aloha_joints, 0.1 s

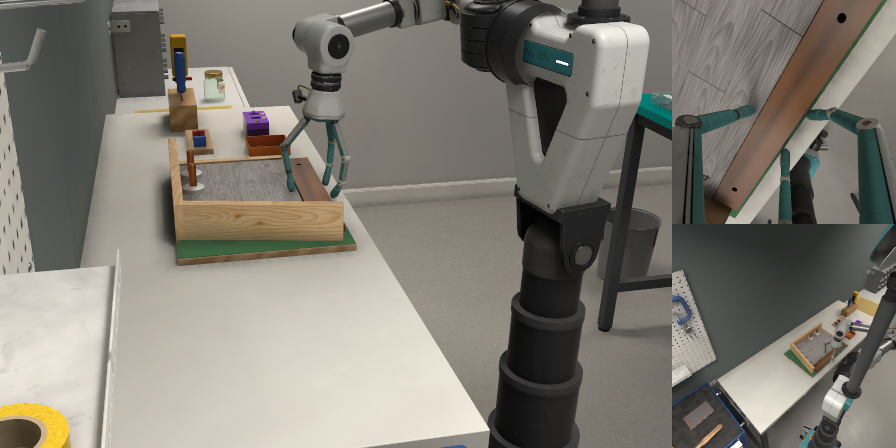R joints 84 117 -94 127 -95 76 19, 240 -472 34, 8 0 -100, -99 15 -8, 80, tips 0 -54 199, 36 23 198, -36 23 199. Torso joints 416. Base. Camera 783 961 614, -35 -85 -40, -93 37 1
[1.472, 2.039, -1.643, 2.213, -1.655, 1.329, 0.334, 0.46, 0.000, -0.054, 0.199, 0.036, 0.023, 0.198, -0.036, 0.023, 0.199, 0.416, 0.000, 0.000, 0.000]

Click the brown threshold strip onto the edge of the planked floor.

[1.472, 2.039, -1.643, 2.212, -1.655, 1.330, 0.334, 0.49, 0.000, -0.052, 0.199, 0.040, 0.025, 0.199, -0.040, 0.025, 0.199, 0.416, 0.000, 0.000, 0.000]
